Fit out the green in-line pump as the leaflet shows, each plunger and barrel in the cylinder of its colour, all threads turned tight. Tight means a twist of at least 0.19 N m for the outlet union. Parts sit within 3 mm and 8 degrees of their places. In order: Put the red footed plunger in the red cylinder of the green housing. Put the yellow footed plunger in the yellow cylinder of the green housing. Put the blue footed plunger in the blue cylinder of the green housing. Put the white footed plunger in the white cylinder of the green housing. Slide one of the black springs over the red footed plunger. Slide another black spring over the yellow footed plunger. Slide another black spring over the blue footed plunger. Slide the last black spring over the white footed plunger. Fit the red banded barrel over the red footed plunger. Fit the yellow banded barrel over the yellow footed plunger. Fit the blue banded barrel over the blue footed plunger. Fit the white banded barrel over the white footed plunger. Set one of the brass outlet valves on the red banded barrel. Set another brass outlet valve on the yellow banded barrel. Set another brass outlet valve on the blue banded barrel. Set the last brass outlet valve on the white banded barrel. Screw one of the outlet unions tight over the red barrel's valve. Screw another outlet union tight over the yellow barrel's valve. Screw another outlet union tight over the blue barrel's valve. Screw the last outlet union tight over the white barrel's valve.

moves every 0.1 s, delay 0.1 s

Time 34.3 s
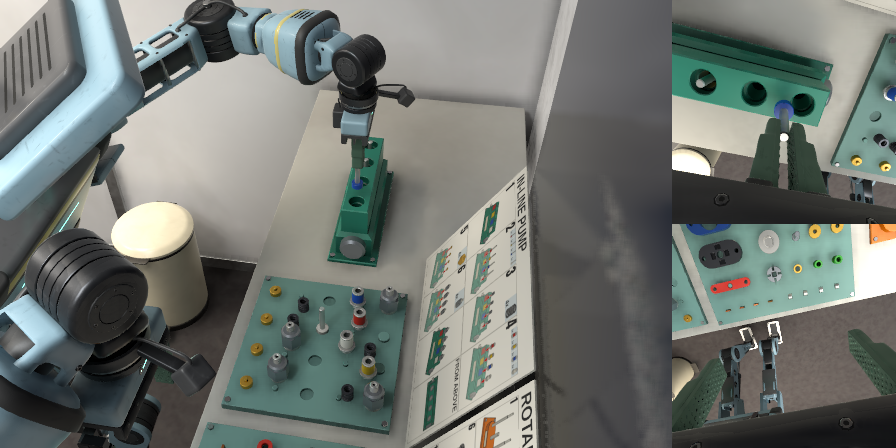C544 R448654338500600499483499401110e396633291 L507702501500600500483500401009e440651542

L504500512
L501500504
hold
hold
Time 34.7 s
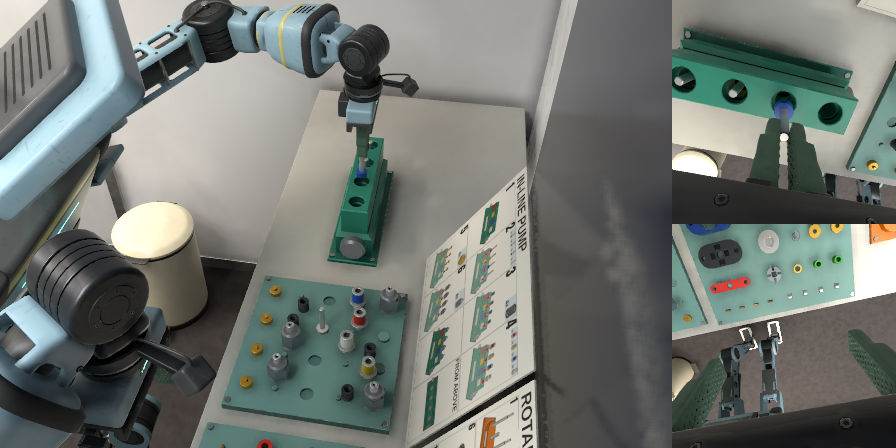C544 R448654338500600499483499401110e396633291 L509703511500600500483500401009e439652544

L500509499
L500518499
L500519500
L501514500
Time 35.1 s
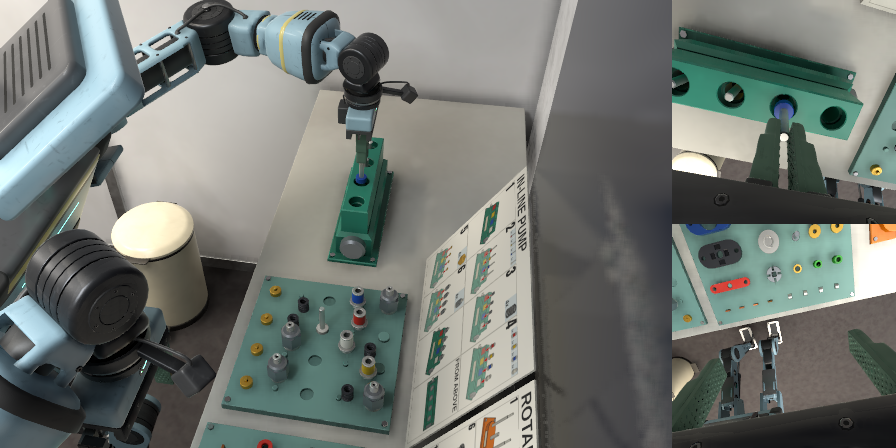C544 R448654338500600499483499401110e396633291 L509707510500600500483500401009e439654544

L500512500
L500514499
L500517500
L501518500e502502499
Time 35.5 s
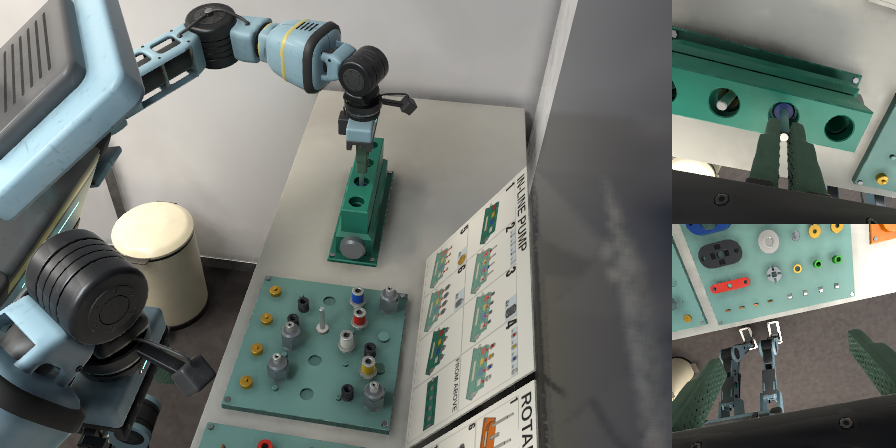C544 R448654338500600499483499401110e396633291 L509713510500600500483500401009e439656544

L500517500
L500512500
L500507500
L500502500500500500513
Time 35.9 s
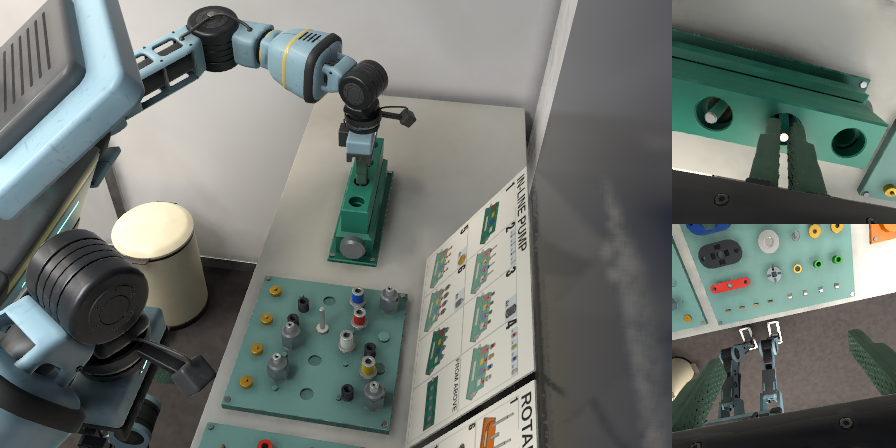C544 R448654338500600499483499401110e396633291 L509720510500600500483500401009e439657544

hold
L500500500
hold
hold
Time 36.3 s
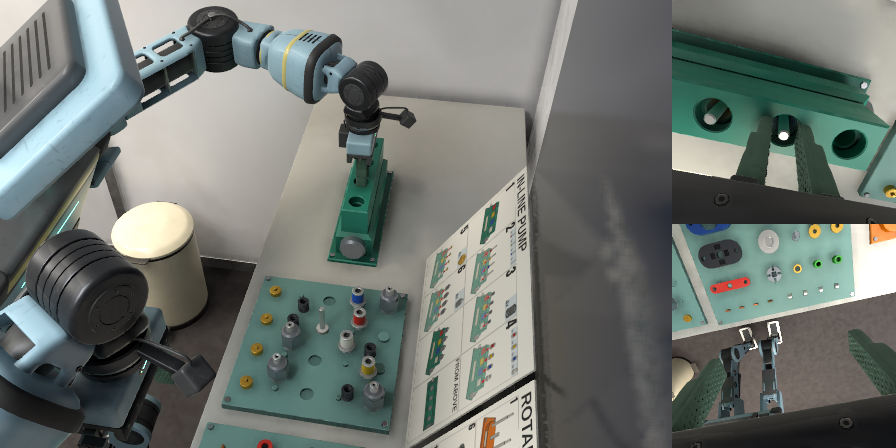C544 R448654338500600499483499401110e396633291 L509720510500600500483500401022e439658544

hold
L499489497
L497479491500500500503
L493482474
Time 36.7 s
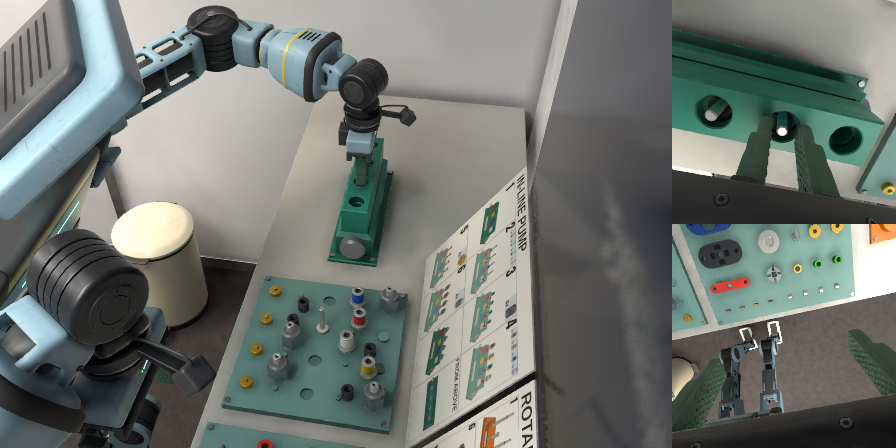C544 R448654338500600499483499401110e396633291 L509717510500600500483500401022e439657544

L488493458
L485501449e512495488
L485503447e514494484
L485503447e516495481
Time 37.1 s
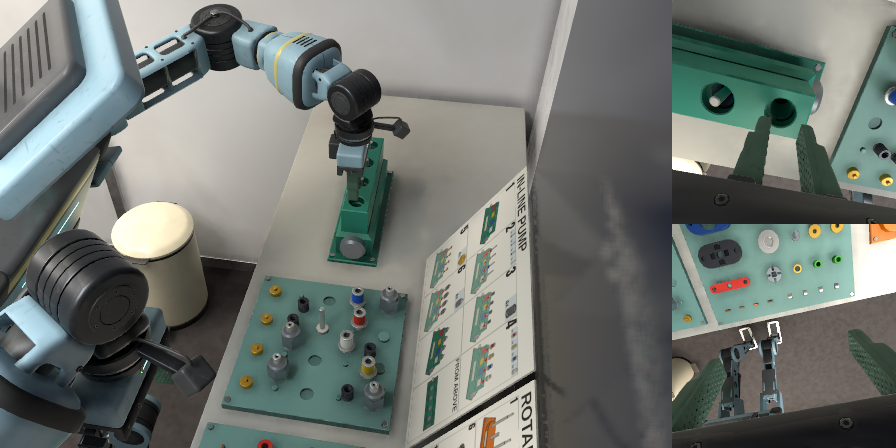C544 R448654338500600499483499401110e396633291 L504715491500600500483500401025e442655541

L485504447e517496479
L485508447500500500500
L486510448
L486514449
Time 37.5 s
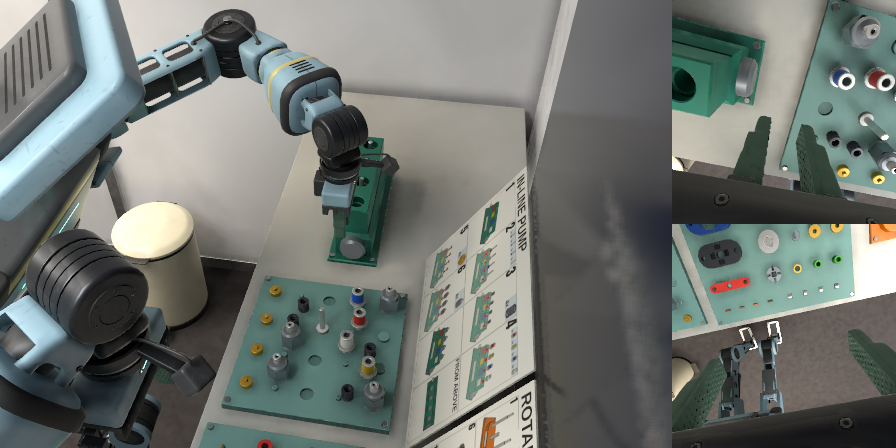C544 R448654338500600499483499401110e397633291 L497717468500600500483500401025e450653532

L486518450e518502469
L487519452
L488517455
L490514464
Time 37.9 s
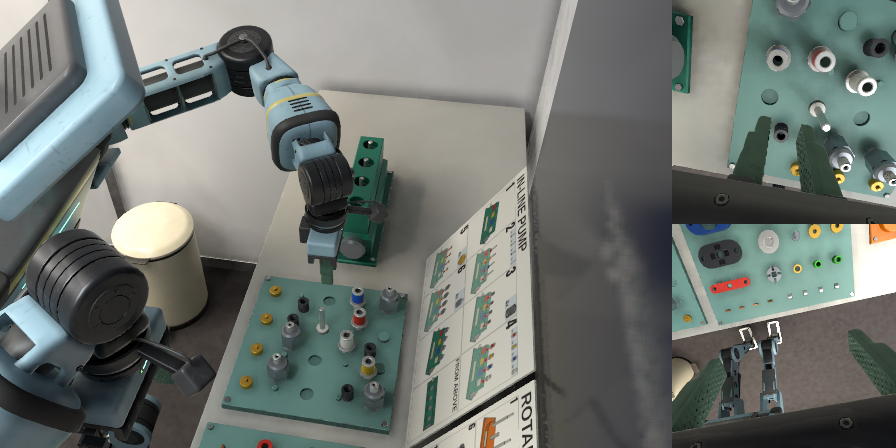C544 R448654338500600499483499401110e397633291 L491724447500600500483500401025e458655518

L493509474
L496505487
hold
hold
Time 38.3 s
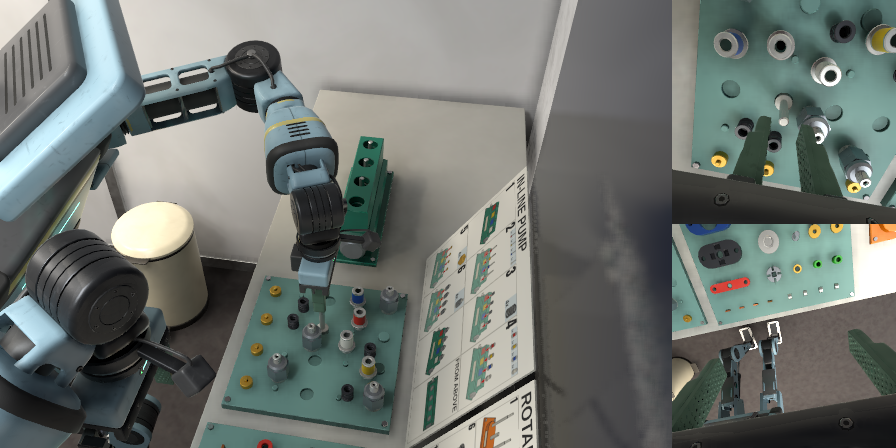C544 R448654338500600499483499401110e397633291 L488728438500600500483500401025e461657509

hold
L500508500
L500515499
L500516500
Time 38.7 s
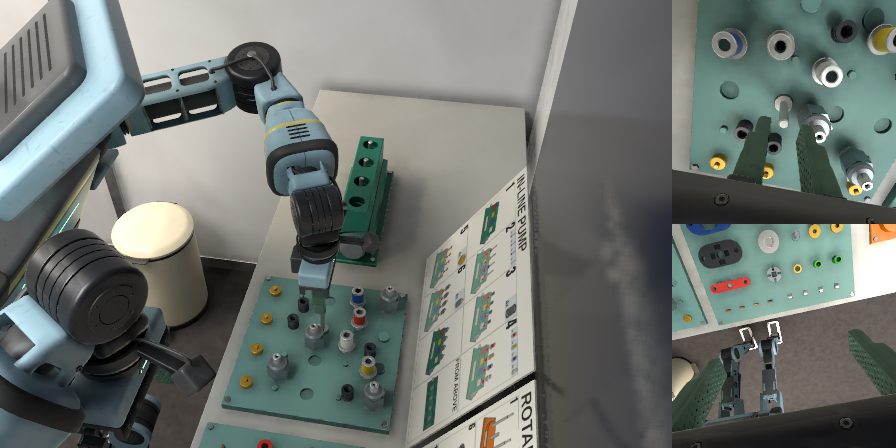C544 R448654338500600499483499401110e397633291 L488729438500600500483500401025e461658509

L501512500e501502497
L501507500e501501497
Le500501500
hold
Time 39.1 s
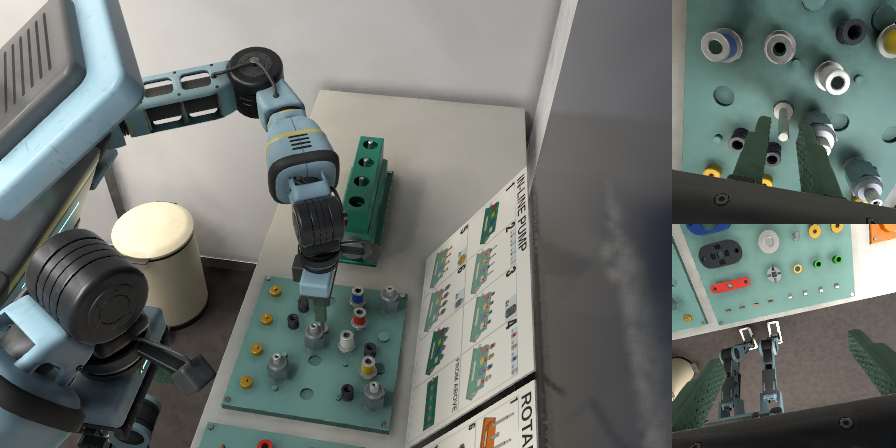C544 R448654338500600499483499401110e396633291 L489734438500600500483500401025e462660508

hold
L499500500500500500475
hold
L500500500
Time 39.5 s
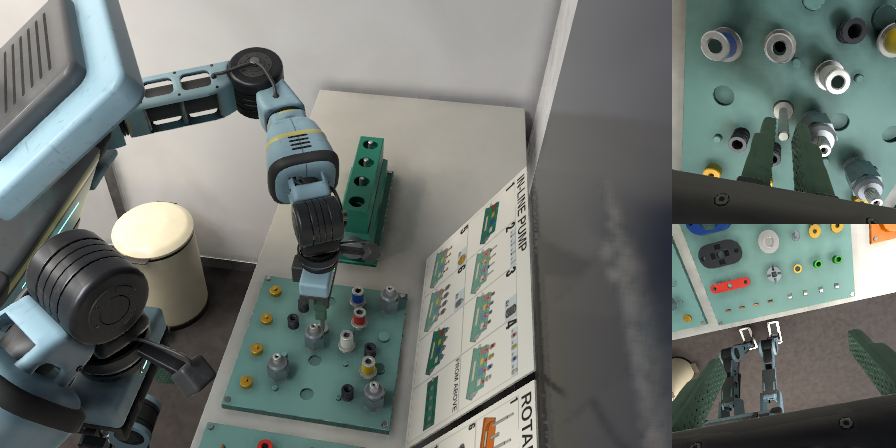C544 R448654338500600499483499401110e396633291 L488734438500600500483500401010e462660508

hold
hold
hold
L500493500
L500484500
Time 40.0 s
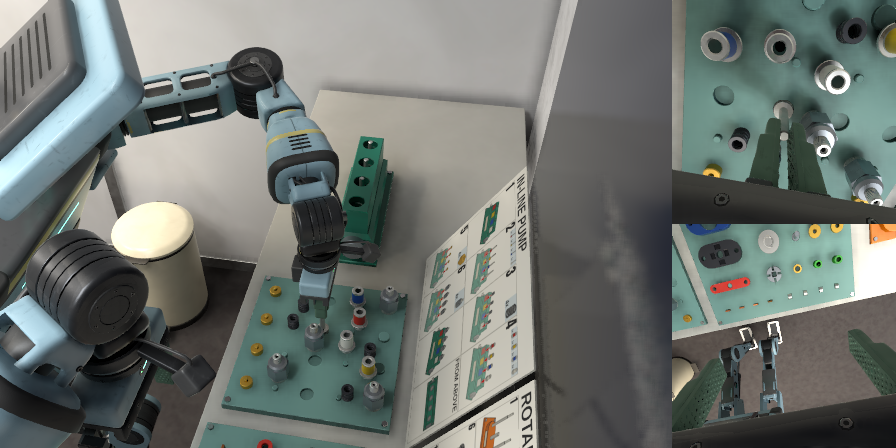C544 R448654338500600499483499401110e396633291 L488734438500600500483500401009e462660508

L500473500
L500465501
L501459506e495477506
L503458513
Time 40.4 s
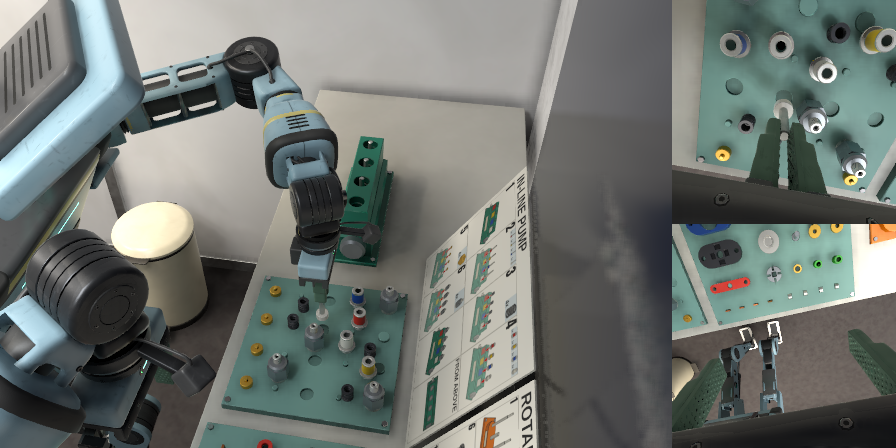C544 R448654338500600499483499401110e396633291 L489722438500600500483500402009e461655510

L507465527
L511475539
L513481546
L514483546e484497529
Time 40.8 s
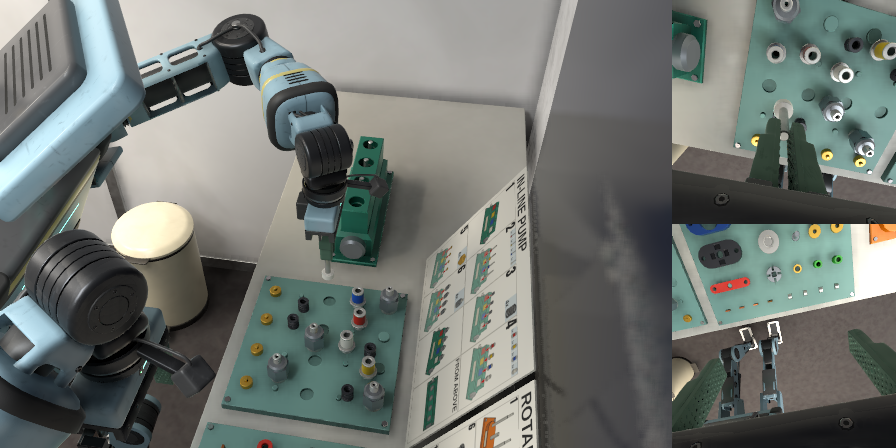C544 R448654338500600499483499401110e396633291 L492708451500600500483500401009e457649518

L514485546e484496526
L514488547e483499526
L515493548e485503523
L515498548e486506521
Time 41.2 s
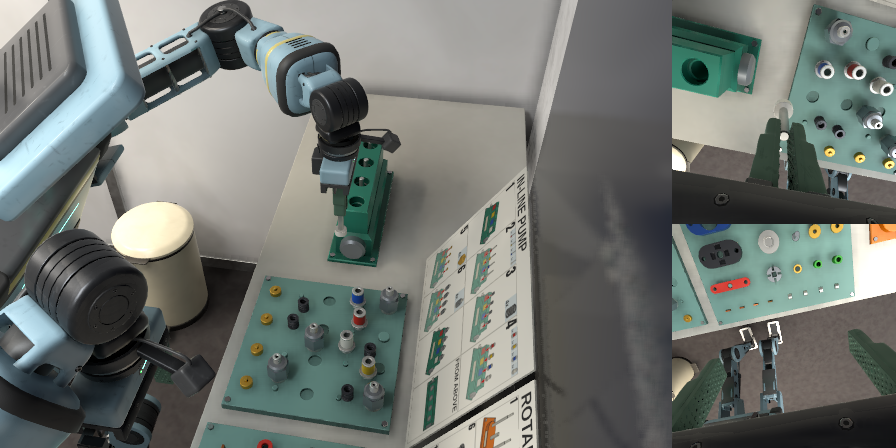C544 R448654338500600499483499401110e396633291 L499702471500600500483500401009e449648530

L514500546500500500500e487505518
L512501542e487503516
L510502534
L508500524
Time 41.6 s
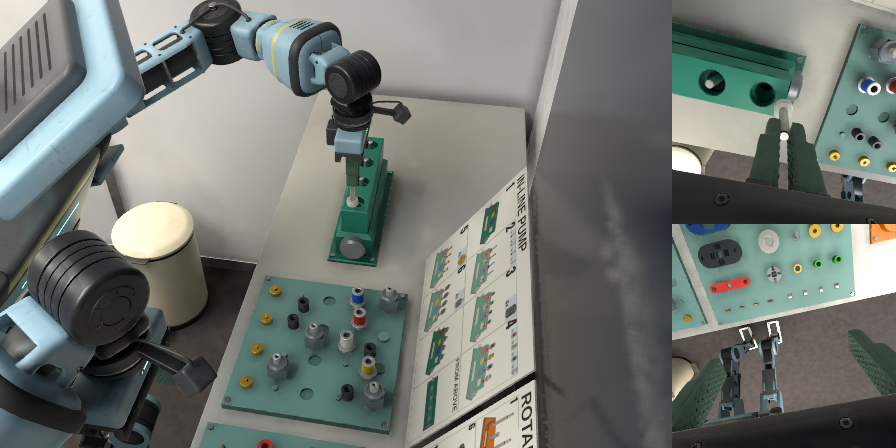C544 R448654338500600499483499401110e396633291 L504702491500600500483500401009e444650538

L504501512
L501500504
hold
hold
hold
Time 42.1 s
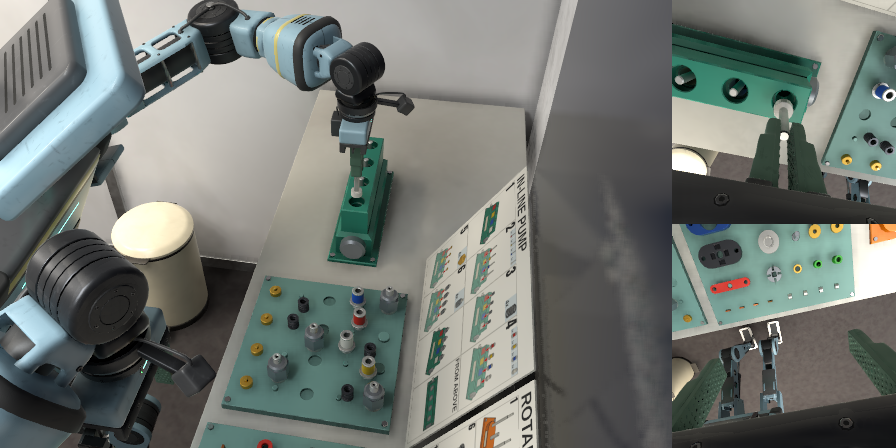C544 R448654338500600499483499401110e396633291 L506702495500600500483500401009e442651540

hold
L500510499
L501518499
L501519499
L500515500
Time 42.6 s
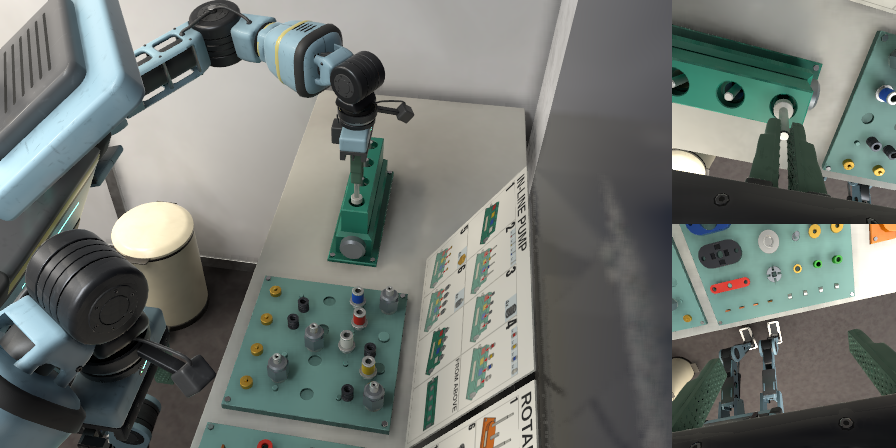C544 R448654338500600499483499401110e396633291 L506707495500600500483500401009e442653540

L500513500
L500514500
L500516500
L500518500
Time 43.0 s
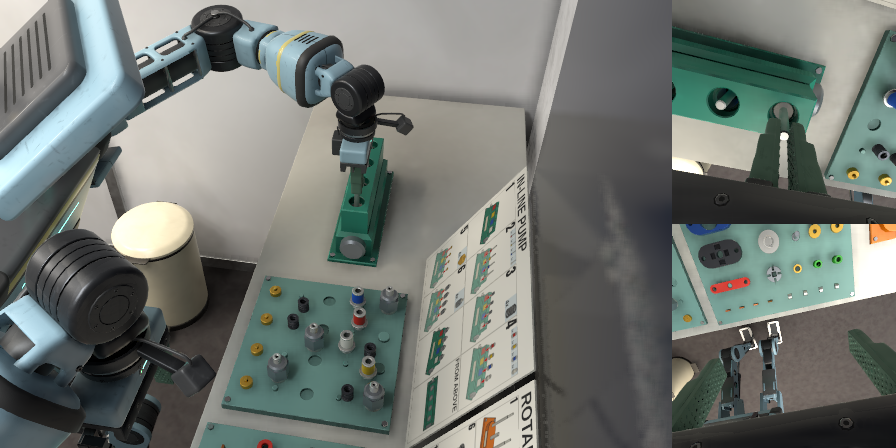C544 R448654338500600499483499401110e396633291 L506714495500600500483500401009e443655540

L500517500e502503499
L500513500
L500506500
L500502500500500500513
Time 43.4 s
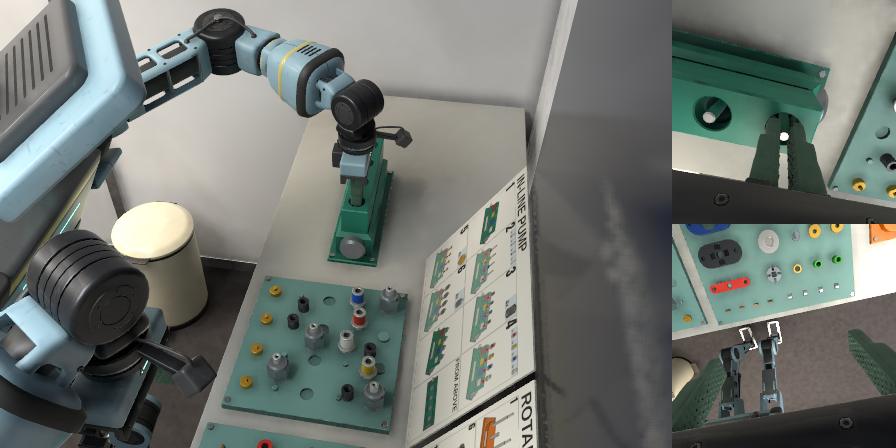C544 R448654338500600499483499401110e397633291 L506720495500600500483500401009e443657540

hold
hold
hold
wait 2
L500490499
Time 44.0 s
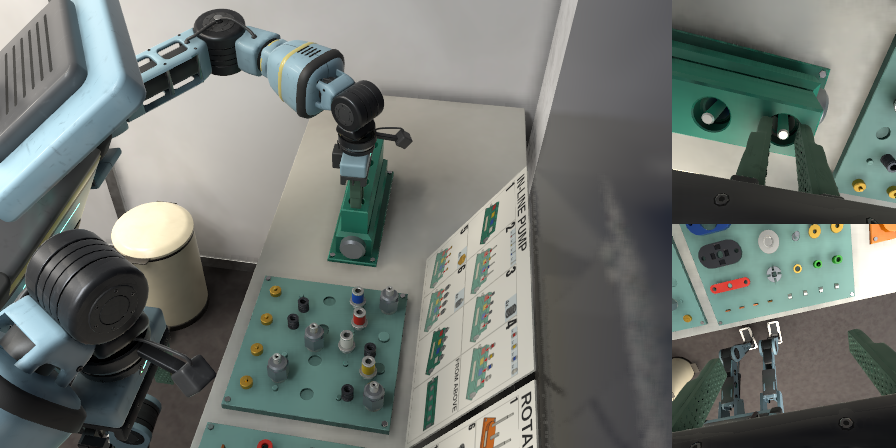C544 R448654338500600499483499401110e397633291 L506720495500600500483500401022e443657540

L497481496500499500513
L490483482500496500500
L482492469500492500500
L478499461500490500500e507494492
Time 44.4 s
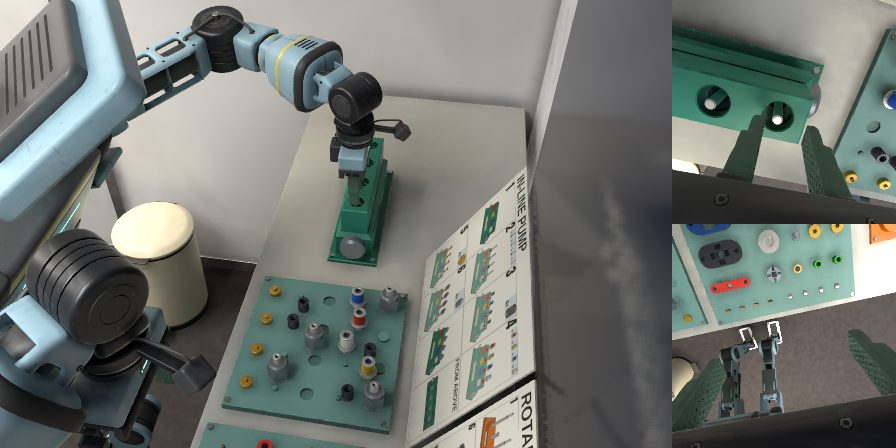C544 R448654338500600499483499401110e397633291 L505715494500600500484500401035e443655540

L476504459500489500500e508495490
L476509459500489500500e511498486
L476514460500489501500e512500485
L478517461499488501500
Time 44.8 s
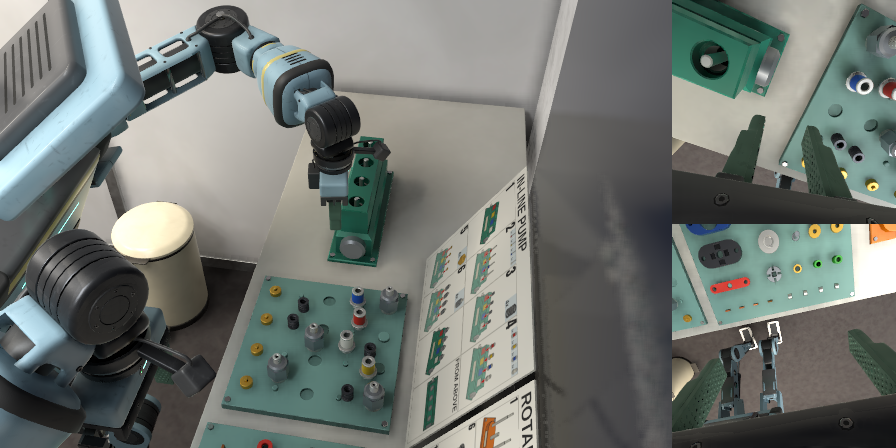C544 R448654338500600499483499401110e397633291 L494716475501600501501501400035e446654536

L478521462499488500500
L479522464500490500500
L482519468500491500500
L486515475500492500500
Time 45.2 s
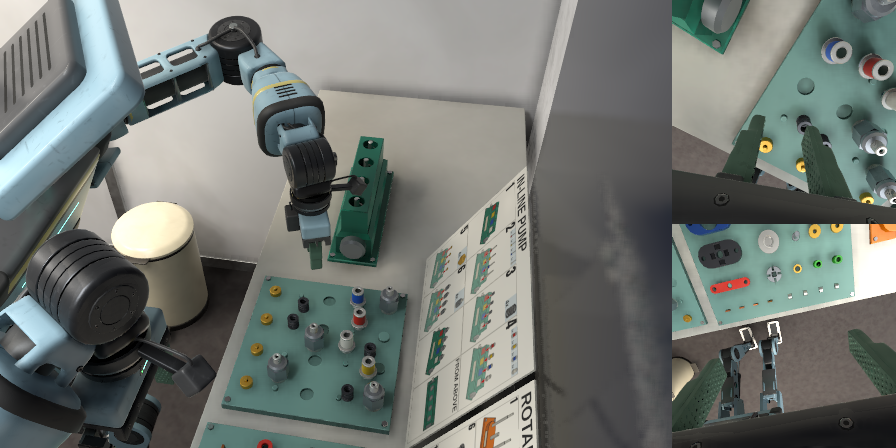C544 R448654338500600499483499401110e396633291 L484724458500600500518500402035e453656528

L490511482499494500500
L494506491
L498502497
L500500500500500500500
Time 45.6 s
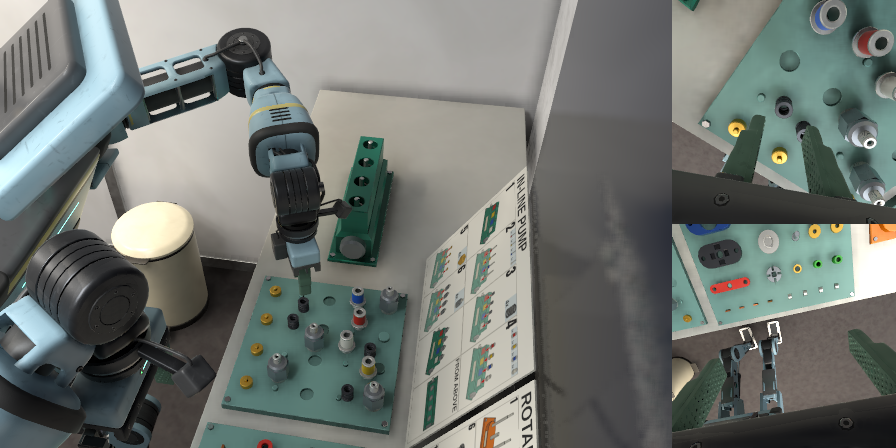C544 R448654338500600499483499401110e396633291 L480729450500600500526500403035e456658522

hold
L500501500e500498500
L501510500e501501498
L501520500e502507497
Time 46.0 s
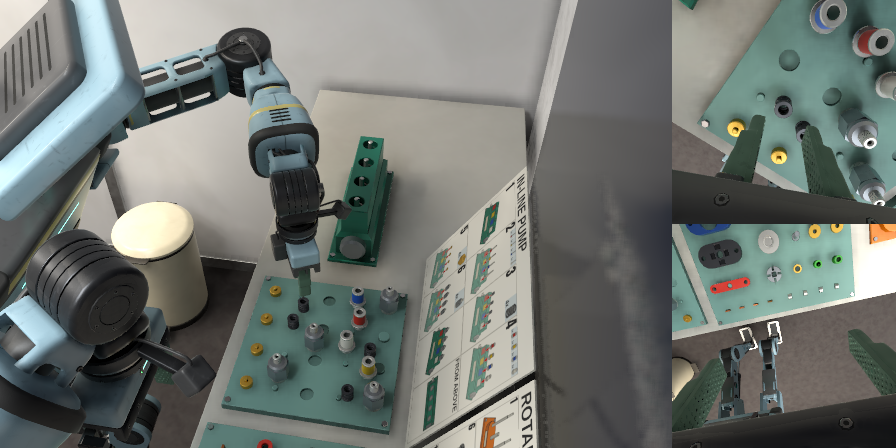C544 R448654338500600499483499401110e396633291 L479730450500600500526500403035e456658522

L501526500
L500527500
L500521500
L500515500
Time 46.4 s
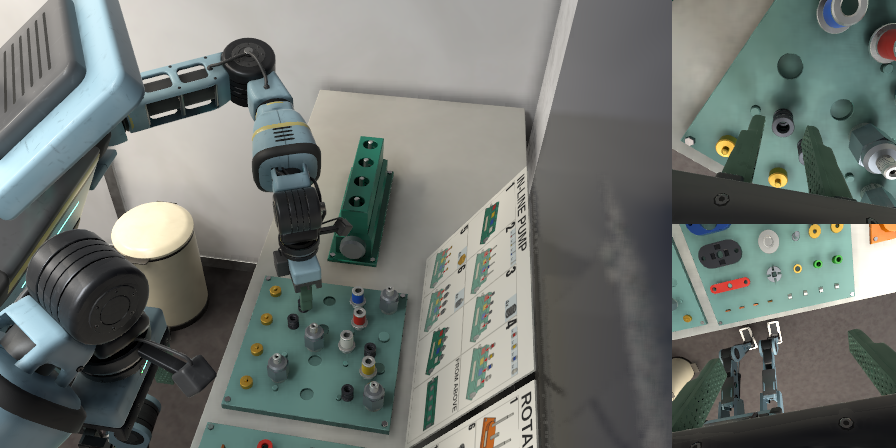C544 R448654338500600499483499401110e396633291 L480741450500600500526500403035e457662521

L500508500
hold
hold
L500500500500500500465
hold
